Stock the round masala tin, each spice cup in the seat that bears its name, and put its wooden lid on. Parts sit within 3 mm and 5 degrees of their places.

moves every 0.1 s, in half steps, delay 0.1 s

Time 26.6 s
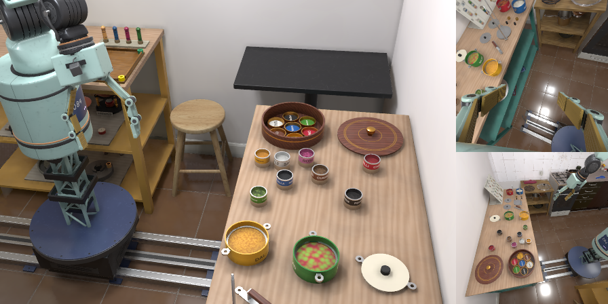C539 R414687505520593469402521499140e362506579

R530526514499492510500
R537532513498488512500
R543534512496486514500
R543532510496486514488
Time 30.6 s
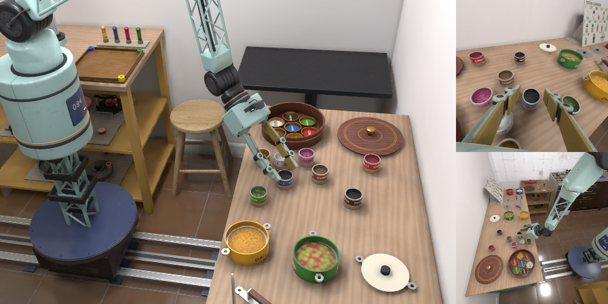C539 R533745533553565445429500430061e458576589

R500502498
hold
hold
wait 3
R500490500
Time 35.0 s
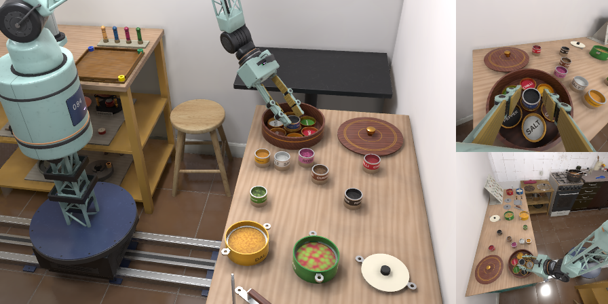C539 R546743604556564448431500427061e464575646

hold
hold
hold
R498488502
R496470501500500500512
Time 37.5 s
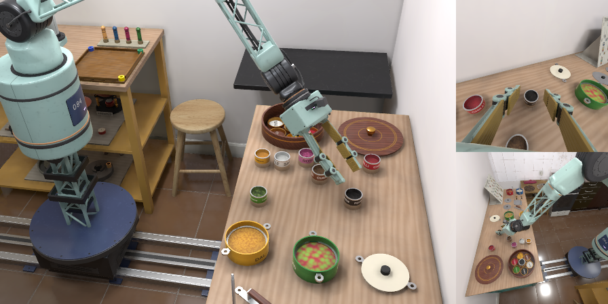C539 R577733514554563444428500430068e462586587

R507518495
hold
hold
hold
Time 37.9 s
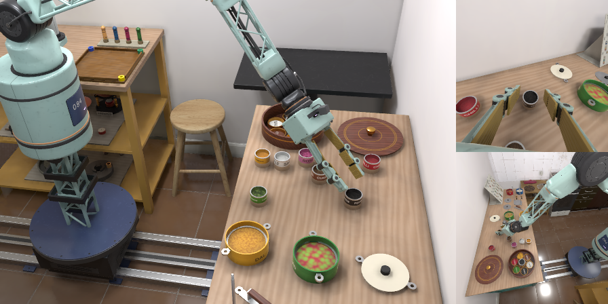C539 R578736513555562444428500430068e463591585

hold
hold
R504508497
R509518493
R512530487
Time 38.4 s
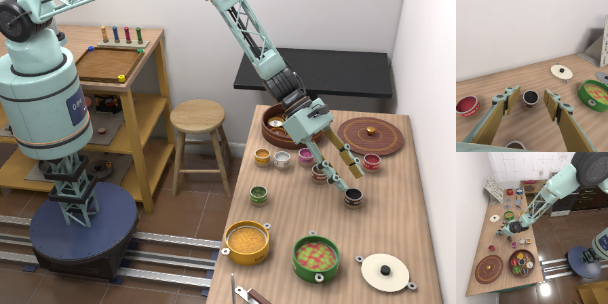C539 R579737512555562444428500430068e464593584

R512536487
R511532489
R509524491500500500479
R505512495
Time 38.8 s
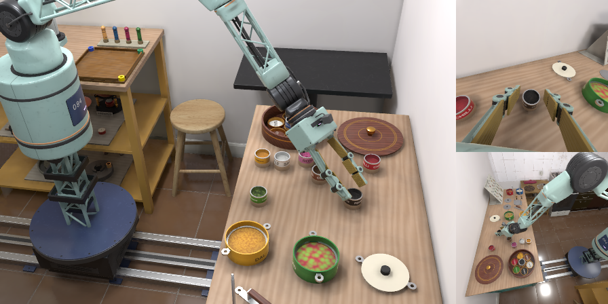C539 R581744510555562444428500430068e466600582

R502506496
hold
hold
hold
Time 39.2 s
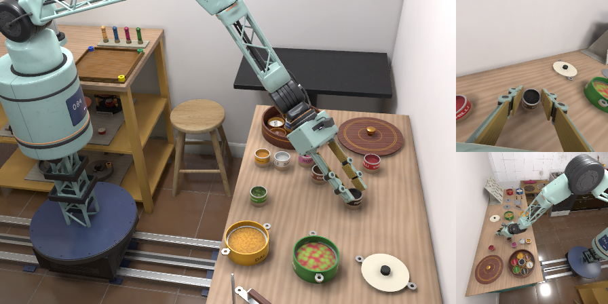C539 R582745509555562444428500430051e466600582

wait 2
R500488502
R499470504
R496440512500502500500
R493420521500504500500
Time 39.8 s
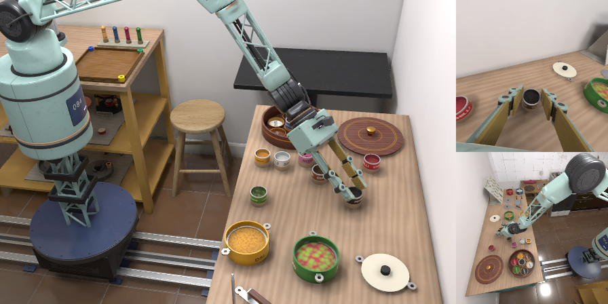C539 R582742510555562444428500430051e466598583

R486416545500508502500
R479422568500510502500
R472440589500512502500
R469460601500514502500
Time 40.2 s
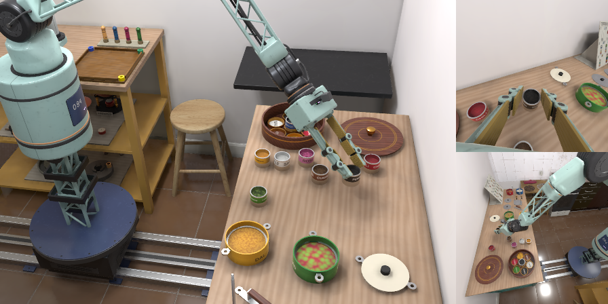C539 R579724521553561441426501433051e461580594

R468482607500514502500
R466494609500514502500
R466498609500512502500
R464502610499512504500
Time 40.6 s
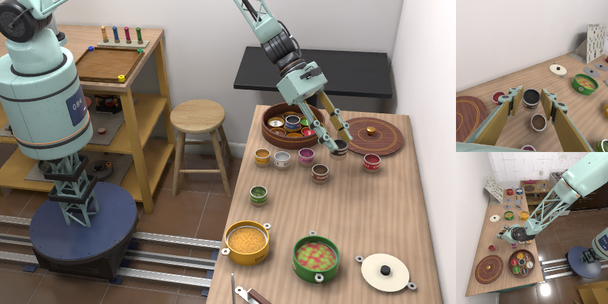C539 R573720540549561438421501439051e461574607

R463504612499512504500
R466502611500514502500
R466500611500514502500
R466502611502512502500
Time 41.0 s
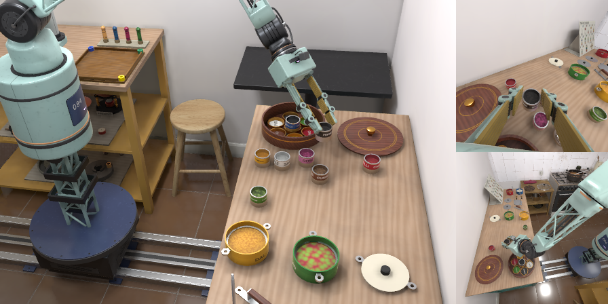C539 R565720564544561434416501445051e462571624

R466502611502512502500
R466502611500512502500
R466502611500512502500
R466504611500512502500
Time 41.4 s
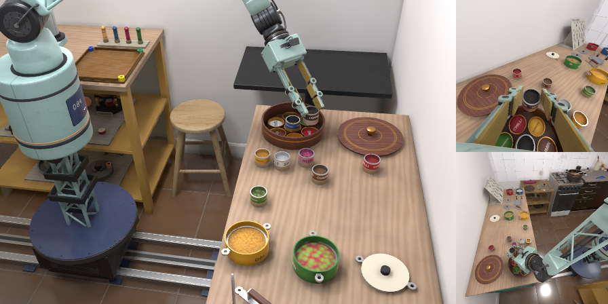C539 R557719590538561431412501453051e460569646

R465506613502512502500
R466512609500512502500
R469526597500512502500
R476540580500512502500
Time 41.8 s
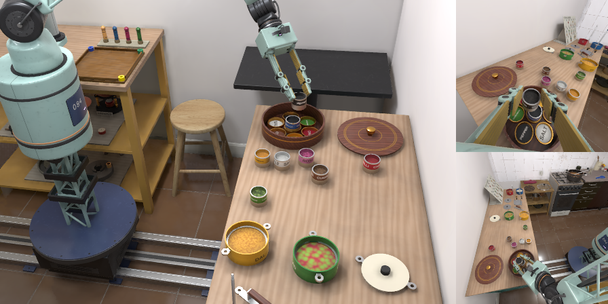C539 R550721612532561428409501460051e460571663

R486540549
R493534523502504502500
R497520506
hold
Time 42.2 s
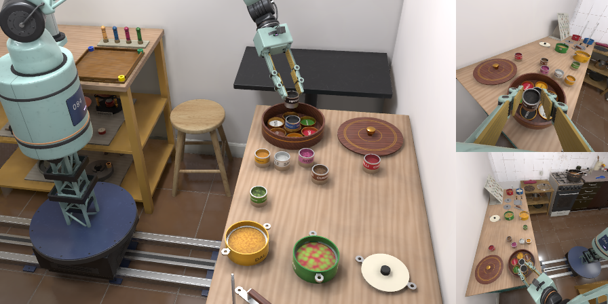C539 R547728621528561426407499464051e462577669

hold
hold
R500512500
R500526500
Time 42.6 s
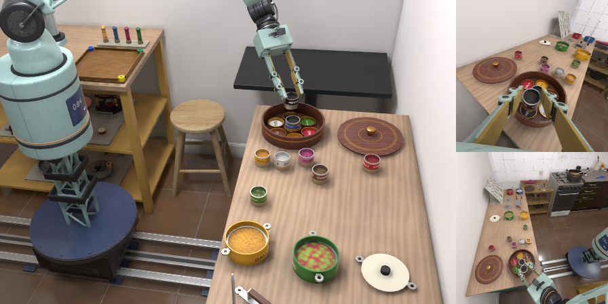C539 R547729622528562427407500464051e462578669

R502540500
R500546500
R500544500
R500538500
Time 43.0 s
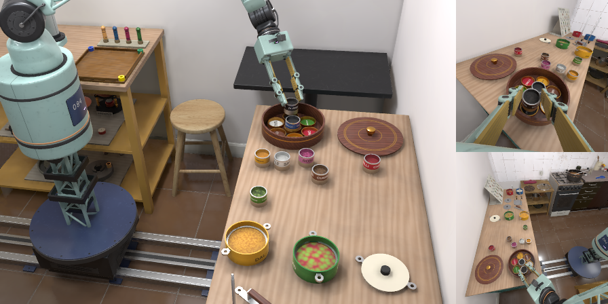C539 R547737622527562426406499465051e465585670

R500526500
R500518500500500498510
R500510500502500498505
R500506500502500500500
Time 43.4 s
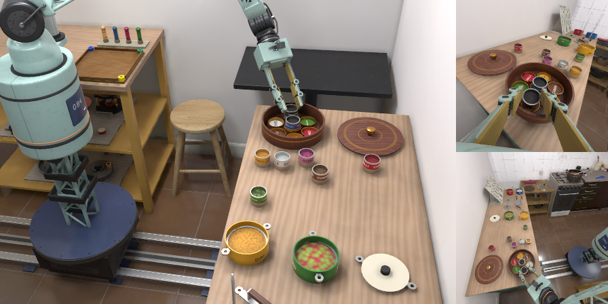C539 R547743621528561426406500465058e467588670

hold
hold
hold
hold
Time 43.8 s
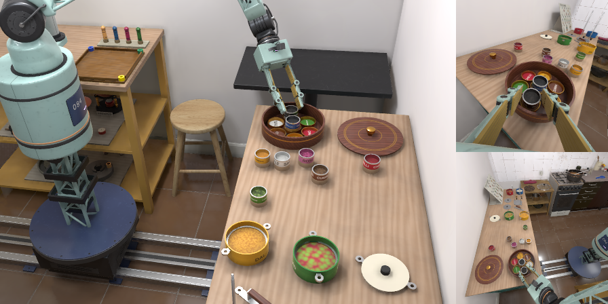C539 R547743621528562427406500465056e467588670

hold
R498488504
R495472505500498500512
R490446503500494500500
R483428490500490500500
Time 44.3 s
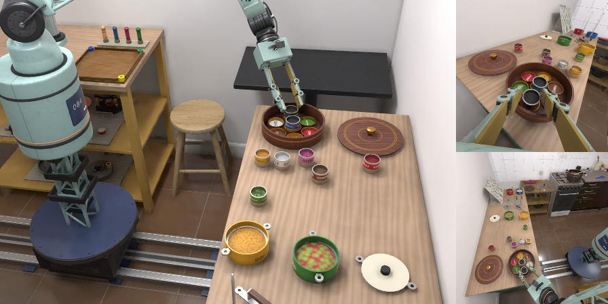C539 R547739622529562427407500463059e464583670

R473426460502486502500
R467442427502482502500
R464468403502480502500
R465488397502480502500
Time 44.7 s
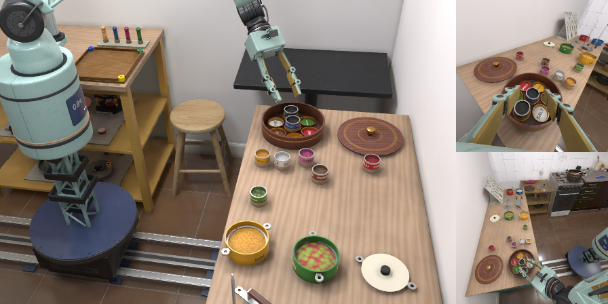C539 R542726614536562431411500454068e458569662

R465498393502482502500
R465500393502482502500
R465498393502482502500
R465502393502482502500
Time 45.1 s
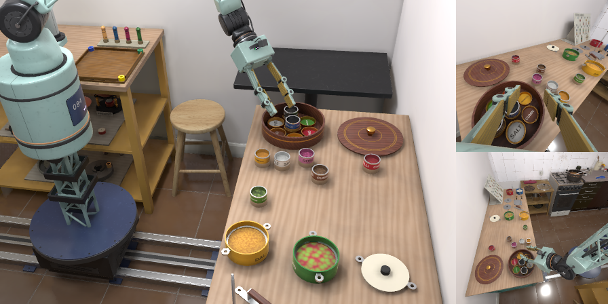C539 R534725589546564439420500440068e454559637

R471510393502482502500
R477520396502480502500
R489538410502482502500
R499548429502484500500
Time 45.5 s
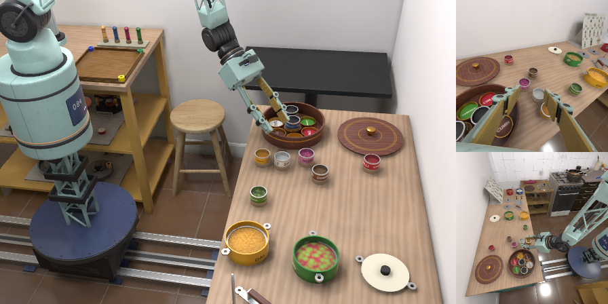C539 R528728567553565447430500429068e453559614

R508544457500490500500
R509530477500494500500
R507514495
hold
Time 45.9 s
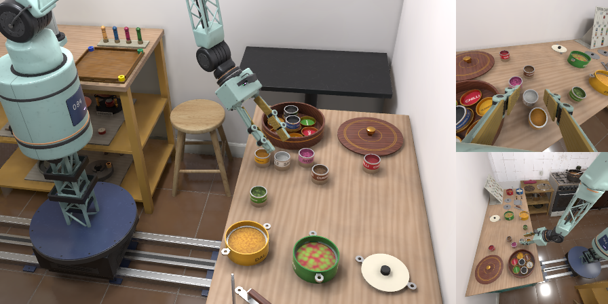C539 R529736558557566451435500424068e455565606

hold
hold
R504510497
R509520495
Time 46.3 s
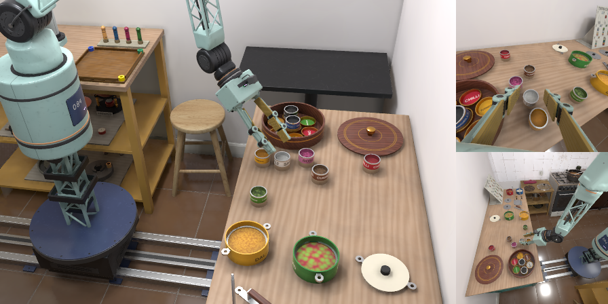C539 R529736558557566451435500424068e455565606

R511530491
R513532490
R511528489
R509524493500500498479
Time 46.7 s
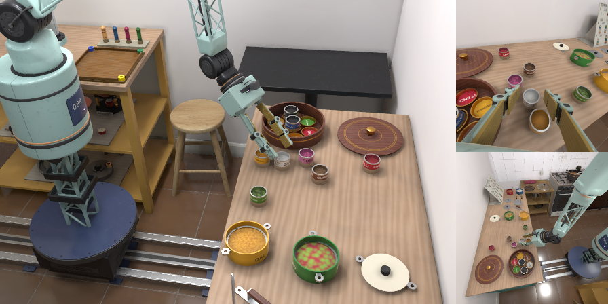C539 R532742556557566451435500424068e459572604

R504512497
R502506498
R500502498
hold
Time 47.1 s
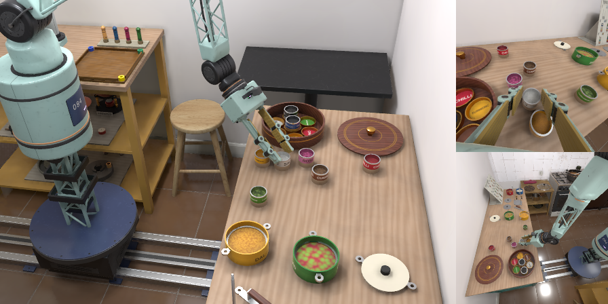C539 R533745556557566451435500424051e460574603

hold
hold
hold
R500490500
R502474502500498502500
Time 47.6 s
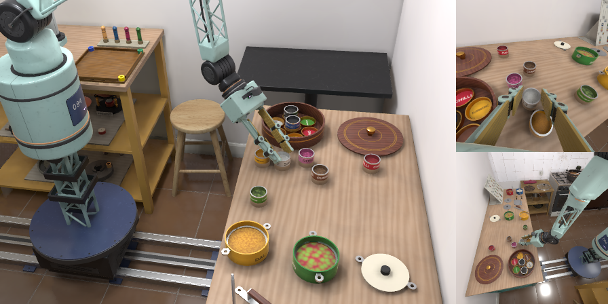C539 R533745556557566451435501424051e460574603

R500446512500496502500
R499426524500496500500
R498420548500494500500
R501428571500490500500
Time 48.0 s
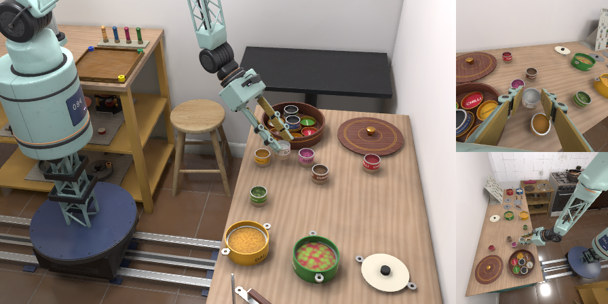C539 R533731561559566453438500422051e453561607

R500448593500488502500
R499466603500488500500
R500484609500488500500
R500494611500488500500
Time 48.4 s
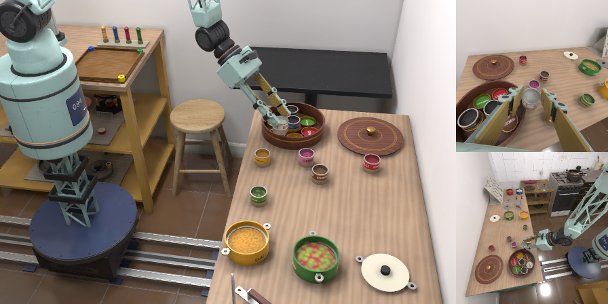C539 R532722579562566457443500418051e449553617

R498504611500488500500
R498508609500488500500
R500516597502488500500
R499524583502488500500
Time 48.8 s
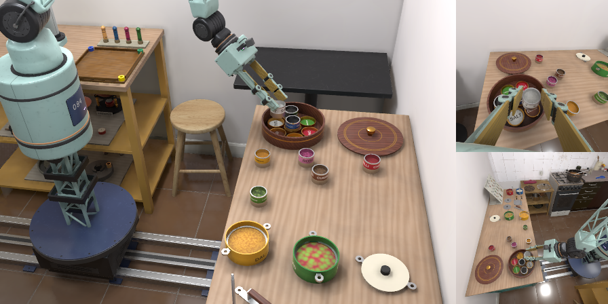C539 R532724605565566463451499413051e450553636

R499528552
R501524524502494500500
R501516506
hold
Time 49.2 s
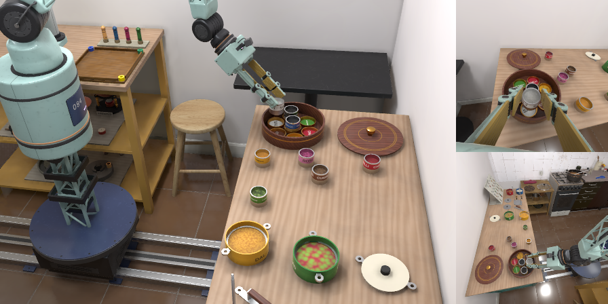C539 R532729612567566466455500411051e453557640

hold
hold
R500512500
R500524500
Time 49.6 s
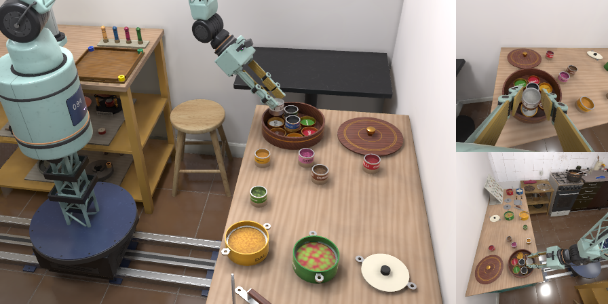C539 R532729612567566466455500411051e453557640

R500538500
R498544502
R498542502
R500536500
